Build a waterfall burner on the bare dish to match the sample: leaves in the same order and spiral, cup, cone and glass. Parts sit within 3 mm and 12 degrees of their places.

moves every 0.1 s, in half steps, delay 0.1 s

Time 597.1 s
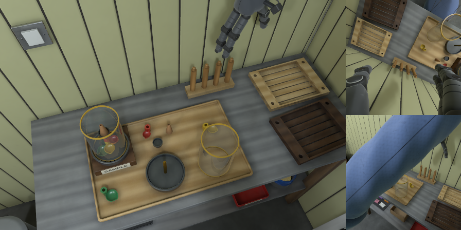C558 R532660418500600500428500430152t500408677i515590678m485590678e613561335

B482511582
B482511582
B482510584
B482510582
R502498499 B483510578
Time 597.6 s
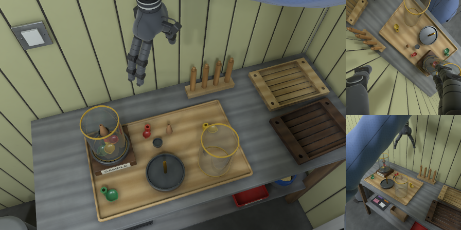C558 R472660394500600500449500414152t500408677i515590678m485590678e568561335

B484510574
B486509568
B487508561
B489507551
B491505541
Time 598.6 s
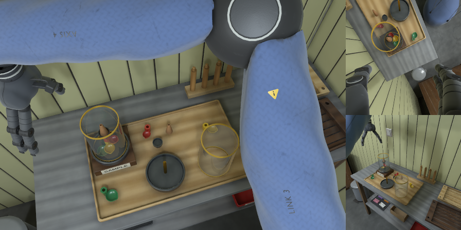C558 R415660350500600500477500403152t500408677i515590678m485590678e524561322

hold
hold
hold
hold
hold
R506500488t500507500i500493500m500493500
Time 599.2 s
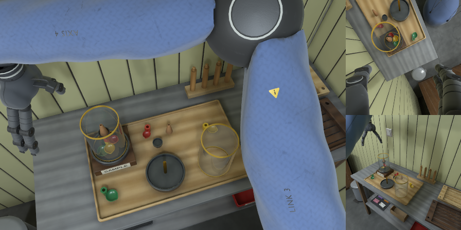C558 R415660350500600500477500403152t500408677i515590678m485590678e524561322

R512504476t500512500i500488500m500488500
R518512458t500511500i500489500m500489500
R523518445t500509499i500490499m500490499
R527526437t500507500i500489500m500489500
R527530437t500506500i500489500m500489500
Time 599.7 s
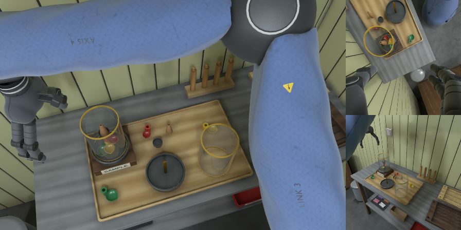C558 R420665340499600500477500403128t500423677i515574678m485574678e530562325

R528534441t500506500i500488500m500488500
R527538444t500507500i500489500m500489500
R528544448t500507500i500489500m500489500
R526550452t500508500i500488500m500488500
R526556458500504500500t500508500i500488500m500488500
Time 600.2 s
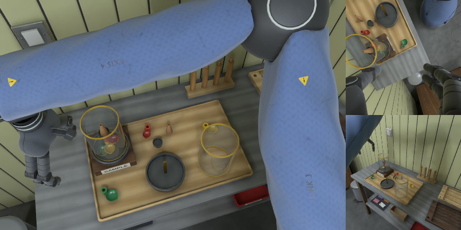C558 R426676326499600500477500403101t500433677i515557678m485557678e536566330

R524560466500508500500t500509500i500488500m500488500
R523562475500510500500t500509500i500488500m500488500
R521564481497512500500t500510500i500488500m500488500
R520566490497512500500t500509500i500488500m500488500e500548533
R519568495500512500500t500509500i500488500m500488500e500548533
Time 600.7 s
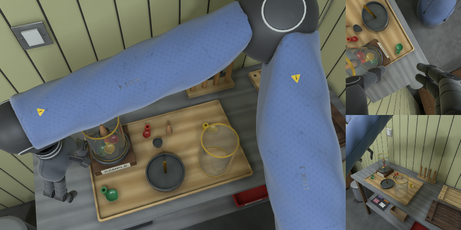C558 R432693321500600500468500405070t500447677i515539678m485539678e536575336

R520570503500514500500t500511500i500488500m500488500
R519568505500514500500t500512500i500488500m500488500
R519566511500512500500t500512500i500494500m500494500
R518566514501512502500t500513500i500495500m500495500
R518566517501512502500t500513500
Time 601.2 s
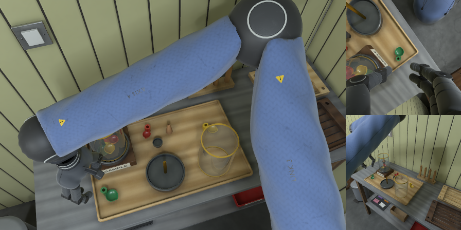C558 R436712323500600500457500410040t500464677i515526678m485526678e536584343

R517564519501510502500t500502499
R517558519500506500500t500507498i500493498m500493498
R516550518500504500500t500504500i500499500m500499500
R511534511t500508499i500496499m500496499
R506516505t500513496i500492497m500492497
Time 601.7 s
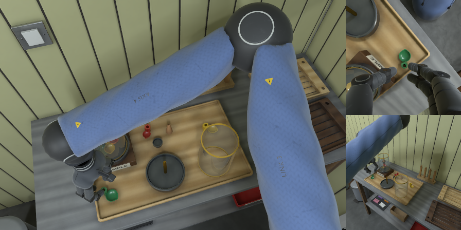C558 R440727328501600500452500412025t500474676i515521678m485521678e536592347

R503504500t500501500i500501500m500501500
R502500499i500504501m500504501
Ri500507502m500507502
hold
hold
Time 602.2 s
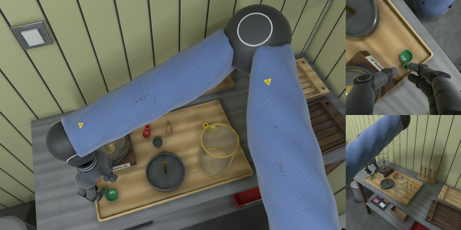C558 R440728329500600500452500412026t500475676i515523678m485523678e536593347

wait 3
R502494496
R504492495
R502494496
hold
hold
R501504494
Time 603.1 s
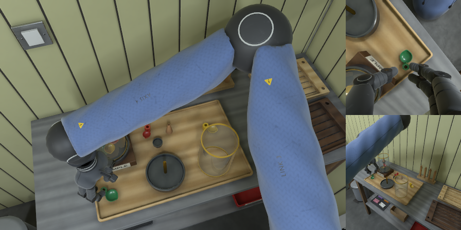C558 R440728328500600500452500412026t500475676i515523678m485523678e537593347

R501514492501498502500
R501528492
R501536494500498500500t500503500i500497500m500497500
R500532497t500502500i500498500m500498500
R500522497i500497500m500497500
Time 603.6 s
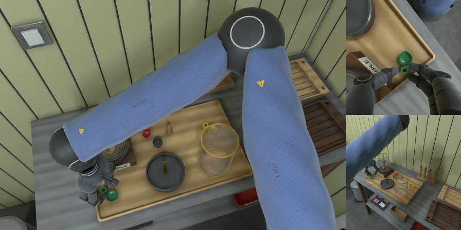C558 R440735327500600500453500412022t500477676i515522678m485522678e533595347

R502510496t500501500
Rt500504499i500496499m500497499e503516508
Rt500505499i500496499m500497499
R502496499m500497499
hold
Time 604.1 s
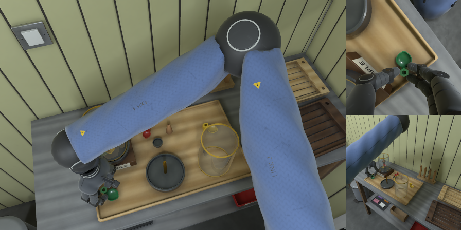C558 R440737327500600500453500412015t500481675i515519677m485518677e534597348

Ri500497500m500498500
Ri500498500
hold
Rt500502500i500498500m500498500
hold
R502496499t500503499i500497499
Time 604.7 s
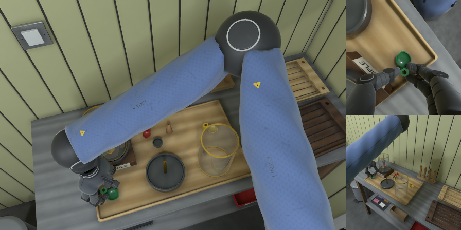C558 R440737327500600500453500412013t500481676i515518678m485517677e533597348

R502486499
R503472498t500504499i500496499m500497499
R512452499500508500500
R522436503500522500500
R537434509500544500500i500495498
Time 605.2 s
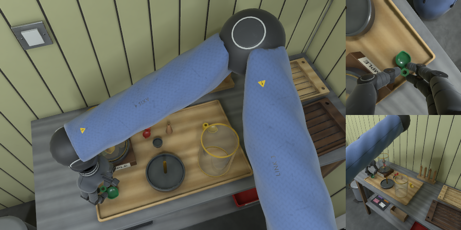C558 R442728328500600500447500415012t500482676i515517678m485516677e539595348

R548440514500562500500t500504498m500497499
R557450515500574500500t500505498i500494498m500496499
R558458516500578500500t500506498
R558464516500576497500
R559466515500576497500i500494498e566544517
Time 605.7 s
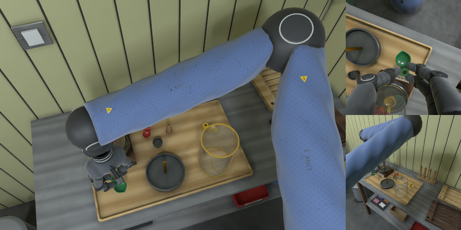C558 R456716332499600500407499462011t500483675i515517678m485516677e560601352

R561466517500578497500m500496499e569552518
R562470515500576497500e566560517
R554474514500566497500e553544510
R547476512500556497500e543514500
R541476511500552497500e540488492
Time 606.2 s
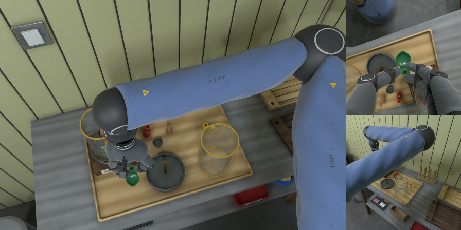C558 R469710336499600499402499518011t500483676i515517678m485515678e576612355

R543478510502552499500e540478487
R543480510502552499500e542468483
R547478512502552499500e545456476
R548478514502548499500e547448472
R554480514500546500500e552444465
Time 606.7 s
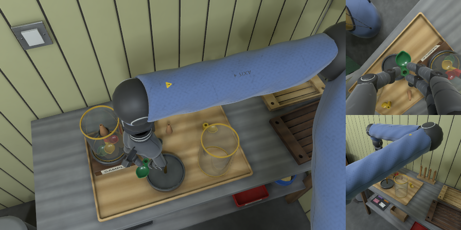C558 R480705339499600500420499560011t500483676i515517678m485515678e588602350

R554490514500536500500e550442464
R547506512500522500500e537448466
R533516507e518456474
R515516503e505470484
R504510499500500500500e497484492
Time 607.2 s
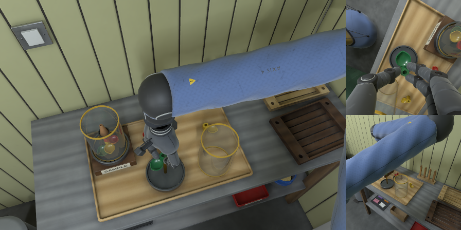C558 R491706343499600500436500577011t500483676i515517678m485515678e596589342

R500504497e496496498
hold
hold
R502502496504502502500
R501510494508504504500
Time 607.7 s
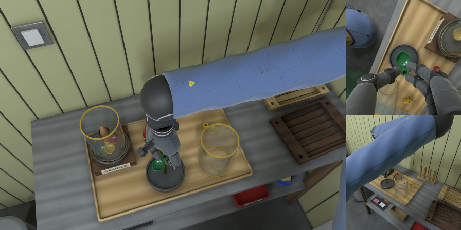C558 R491708343500600500436500577011t500483676i515517678m485515678e596588341

R500514493509504506500
R499516496508502507500
R502518496
R502520499
R500530497
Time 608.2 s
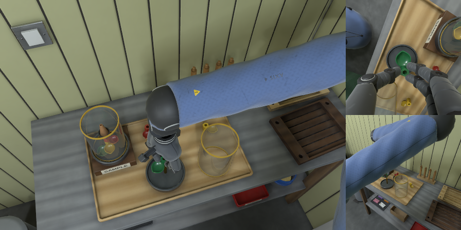C558 R491713342496600506438493578011t500483676i515517678m485515678e597591343

R500542497
R502556499
R502562499
R500560497
R500552497
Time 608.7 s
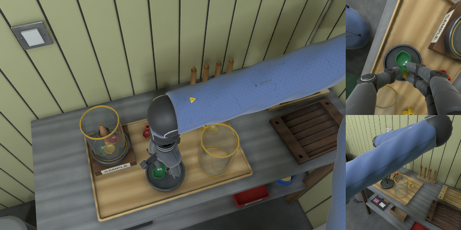C558 R491727342496600505438493578011t500483676i515517678m485515678e594600348

R500536497
R502520499
R500506497
hold
hold
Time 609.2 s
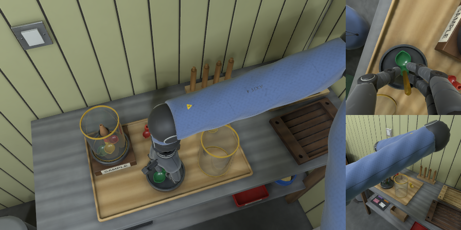C558 R490733342496600506438493578011t500483676i515517677m485515677e593604349

Rt500504499m500497499
R502500499t500501500i500498500m500499500
R502498499t500499500i500501500m500501500
R500496497t500498500i500503500m500502500
R500490497t500497500i500504500m500504500e498490497
R500478497t500496500i500505500m500505500e501484494
R502452499500498500500t500495500i500505500m500507500
